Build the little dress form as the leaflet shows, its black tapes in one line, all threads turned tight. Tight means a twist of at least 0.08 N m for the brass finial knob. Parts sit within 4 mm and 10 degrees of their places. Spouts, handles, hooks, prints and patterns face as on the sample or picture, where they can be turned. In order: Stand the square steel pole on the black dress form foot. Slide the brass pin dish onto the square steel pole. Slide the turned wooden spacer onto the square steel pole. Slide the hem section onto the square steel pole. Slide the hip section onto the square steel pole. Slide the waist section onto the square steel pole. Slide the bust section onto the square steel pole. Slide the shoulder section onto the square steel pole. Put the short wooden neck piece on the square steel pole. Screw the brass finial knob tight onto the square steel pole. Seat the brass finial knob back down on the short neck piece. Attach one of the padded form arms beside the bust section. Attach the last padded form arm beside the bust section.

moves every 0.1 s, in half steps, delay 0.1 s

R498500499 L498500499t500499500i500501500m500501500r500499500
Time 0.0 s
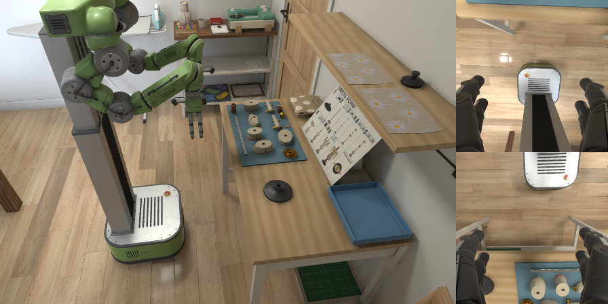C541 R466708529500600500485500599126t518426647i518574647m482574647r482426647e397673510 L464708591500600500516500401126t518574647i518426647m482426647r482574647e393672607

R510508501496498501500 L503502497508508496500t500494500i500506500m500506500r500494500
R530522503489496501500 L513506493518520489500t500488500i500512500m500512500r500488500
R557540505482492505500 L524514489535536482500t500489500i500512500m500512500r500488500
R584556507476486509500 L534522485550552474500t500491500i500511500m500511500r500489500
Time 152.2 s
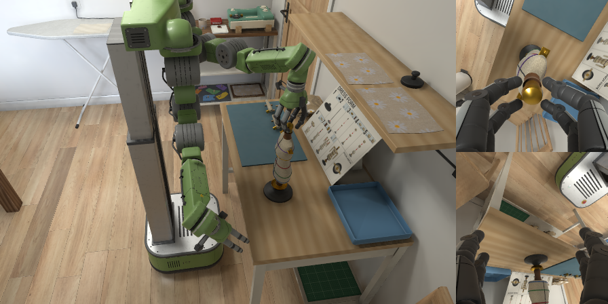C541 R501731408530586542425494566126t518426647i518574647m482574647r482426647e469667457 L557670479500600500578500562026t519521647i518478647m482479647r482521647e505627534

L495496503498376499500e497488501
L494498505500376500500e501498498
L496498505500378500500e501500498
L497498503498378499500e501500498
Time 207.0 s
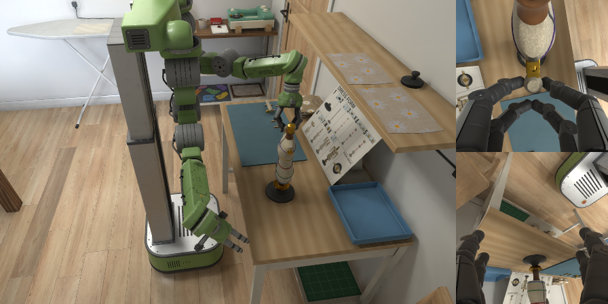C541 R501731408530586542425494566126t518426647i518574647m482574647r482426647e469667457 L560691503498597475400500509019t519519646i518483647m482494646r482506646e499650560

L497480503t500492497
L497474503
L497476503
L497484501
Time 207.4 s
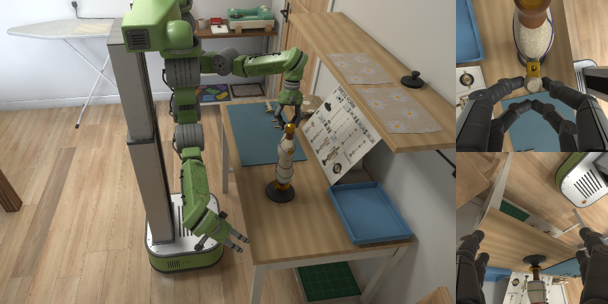C541 R501731408530586542425494566126t518426647i518574647m482574647r482426647e469667457 L560688503498597475400500509019t519518647i518483647m482494646r482506646e499648560

hold
hold
L499486523
L501474544501504498500
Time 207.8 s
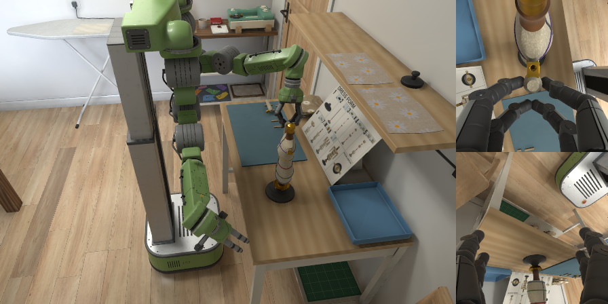C541 R501731408530586542425494566126t518426647i518574647m482574647r482426647e469667457 L560686503498597475400500509019t519518647i518483647m482494646r482506646e499647560

L504472547502516494500
L508478536503532490500
L513484519504552487500
L515488505507568483500e523498486
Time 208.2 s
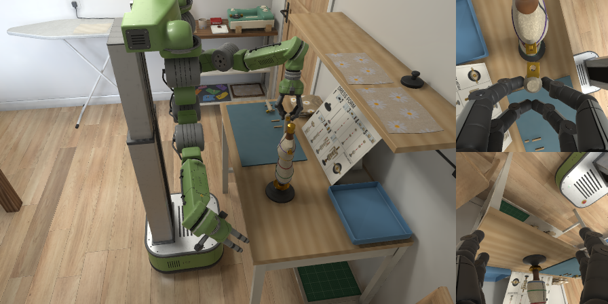C541 R501731408530586542425494566126t518426647i518574647m482574647r482426647e469667457 L562681512499597476402504521019t519518647i518483647m482494646r482506646e499645563

L515490498510576482500
L515490498509578484500
L515488498509576484500
L515490500509576484500
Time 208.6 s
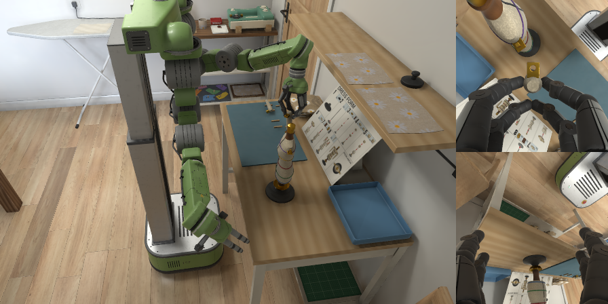C541 R501731408530586542425494566126t518426647i518574647m482574647r482426647e469668457 L566679512499598482427511567019t519518647i518483647m482494646r482506646e504644560

L515488500511578485500e514486481
L515486500511578485500e512482483
L515486498511578487500e509482484
L515488498511578487500e509486484
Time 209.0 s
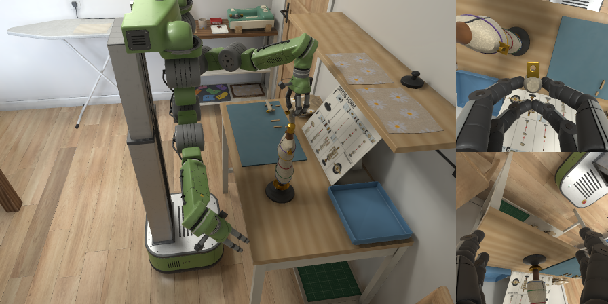C541 R501731408530586542425494566126t518426647i518574647m482574647r482426647e469668457 L570677512502599490476510596019t519518647i518483647m482494646r482506646e507642557

L515486498511578487500e509488486
L513486500511576487500e506490487
L510488501509564490500
L506490502509550492500
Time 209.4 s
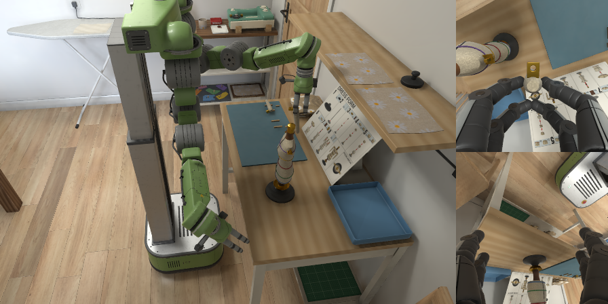C541 R501731408530586542425494566126t518426647i518574647m482574647r482426647e469668457 L574675511507600495532502595019t519518647i518483647m482494646r482506646e508639554

L501494503506528495500
L499496502
hold
hold
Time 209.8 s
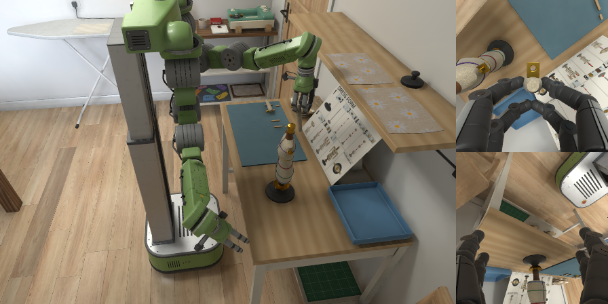C541 R501731408530586542425494566126t518426647i518574647m482574647r482426647e469668457 L575674511509600497553497585019t519518647i518483647m482494646r482506646e509639553

hold
B500494500
B500484500
B500471500
B500461500
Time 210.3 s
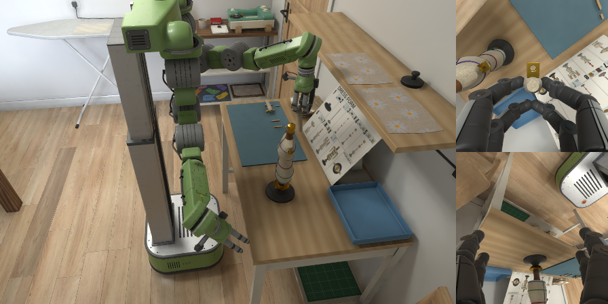C541 R501730406530586542425494566126t518426647i518574647m482574647r482426647e470668455 L575674510509600497553498585019t519518647i518483647m482494646r482506646e509639550

B500454500
B499452500
B499453500
B500458500
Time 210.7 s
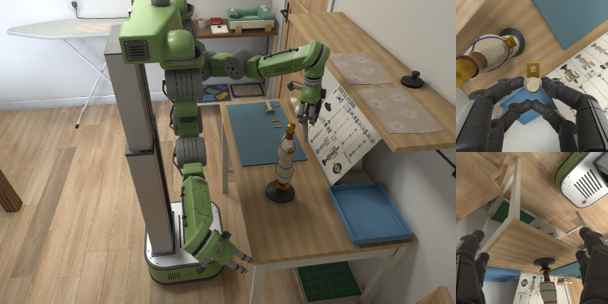C541 R504731387530586542425494566126t518426647i518574647m482574647r482426647e472668437 L578674490509600498553497585019t519518647i518483647m482494646r482506646e512639532

B500465500
B500475500
B500487500
hold
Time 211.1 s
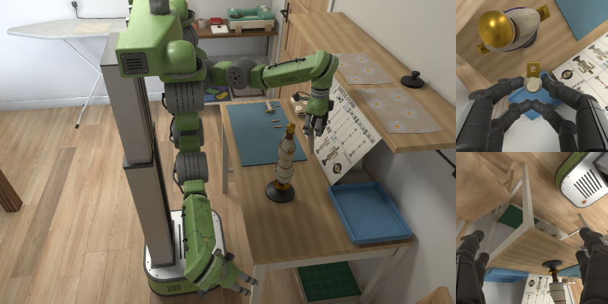C541 R506731372530586542425494566126t518426647i518574647m482574647r482426647e474668422 L580674475509600498553497585019t519518647i518483647m482494646r482506646e514639518

hold
hold
L496498501500502500500
Li500510497
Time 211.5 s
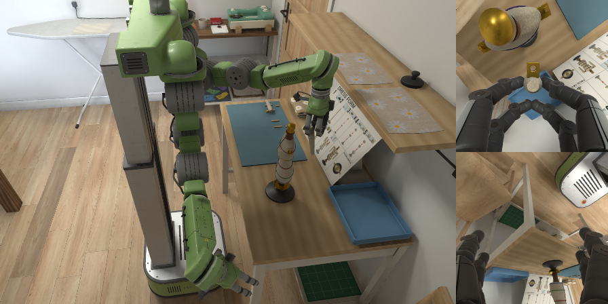C541 R506730372530586542425494566126t518426647i518574647m482574647r482426647e474668421 L580674476509600497553498585019t519518647i518483647m482494646r482506646e514639517

hold
hold
hold
hold
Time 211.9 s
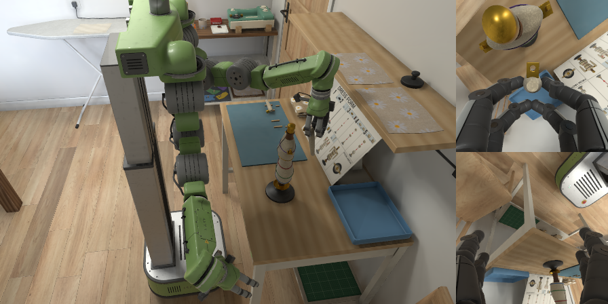C541 R506731371530586542425494566126t518426647i518574647m482574647r482426647e474668421 L580674474509600498554497584019t519518646i518482647m482494646r482506646e514639516

L490498491500512500500
L484500470503524499500
L477502447505538497500
L470502430507550498500
